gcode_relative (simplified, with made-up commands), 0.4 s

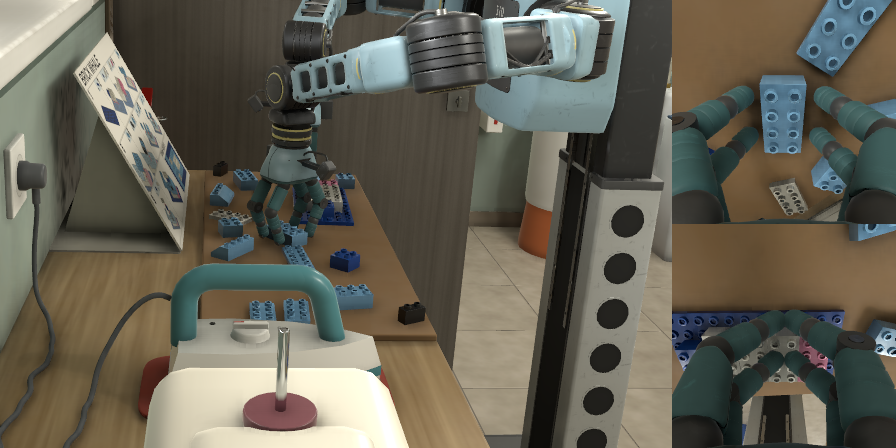R 429 -55 68, 0 -1 -100, -5 -100 1, 0, tips 18 -6 132, 19 8 132, -19 8 131, -19 -8 131. L 462 156 30, 0 -1 -100, 80 60 0, 43, tips 19 30 131, 19 -30 131, -19 -29 131, -19 30 131. Base. Camera 583 1559 506, -13 -94 -31, -99 12 6

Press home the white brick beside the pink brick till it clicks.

T1 G91 G1 X0.4 Y0.5 Z-10.9
T1 M100 (thumb) 0.0 3.6 -1.5
T1 M100 (index) 0.0 -5.3 -2.3
T1 M100 (middle) 0.0 -3.4 -1.9
T1 M100 (ring) 0.0 3.4 -1.9
T2 G91 G1 X0.0 Y0.0 Z0.0 A0.0 B0.0 C0.0 S43.6
